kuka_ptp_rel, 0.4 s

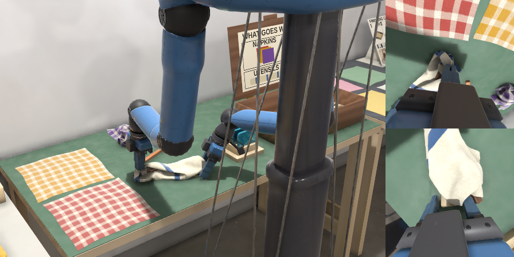R joints -17 -15 97 19 -63 -47, 372 -58 818, 23 37 -90, 85 -53 0, 58. L joints -12 7 83 -2 -84 102, 493 135 847, 11 1 -99, 99 0 11, 2. Torso joints 797. Base. Camera -818 840 1678, 74 -53 -42, -59 -81 -1

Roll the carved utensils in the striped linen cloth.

R: PTP_REL {A1 -0.52, A2 0.52, A3 -0.50, A4 -0.21, A5 0.14, A6 0.60}
R: GRIP(53.8)
L: GRIP(3.1)
